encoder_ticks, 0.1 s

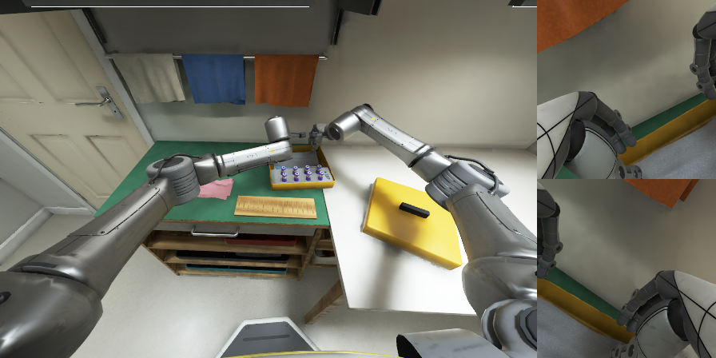R joints 55 50 -43 74 -132 51 -144, 810 -255 84, 21 10 -97, 98 -2 21, 23, tips 15 31 135, 25 70 136, 7 70 135, -11 71 131. L joints 72 12 -70 67 24 -65 81, 809 -106 84, 21 -10 -97, -98 -2 -21, 23, tips 15 -31 134, 25 -71 136, 6 -71 135, -11 -71 131. Torso joints 665. Base. Head -4 45. Camera 138 -7 565, 70 -4 -72, -6 -100 0
2679,2619,1560,2894,550,2633,414,23,15,31,135,25,70,136,7,70,135,-11,71,131,2868,2186,1252,2808,2325,1305,2974,23,15,-31,134,25,-71,136,6,-71,135,-11,-71,131,665,0,0,2048,2006,2565

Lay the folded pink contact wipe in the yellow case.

2699,2633,1562,2905,580,2670,408,23,15,31,135,25,70,136,7,70,135,-11,71,131,2889,2198,1266,2834,2364,1270,2958,24,15,-31,134,25,-71,136,6,-71,135,-11,-71,131,666,0,0,2048,2006,2564
